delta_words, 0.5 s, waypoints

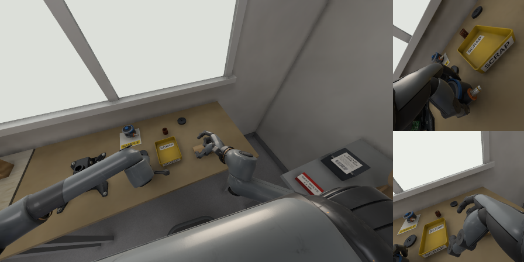R 9 491 310, -76 63 16, 21 1 98, 38, tips 17 9 115, 27 84 117, 6 44 75, -13 40 67. L -244 618 245, -21 97 -10, 33 -2 -94, 51, tips 17 -10 123, 27 -86 125, 6 -68 125, -15 -72 121. Base. Camera 664, 0 78 62, 100 0 0

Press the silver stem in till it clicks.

R near 1 tipaway 0 close 1t500500500i500500500m500500499r500500500 L right 1 down 10 near 1 tipnear 1 tipleft 1 close 15t502474496i503514499m500508498r498501500 B500500500
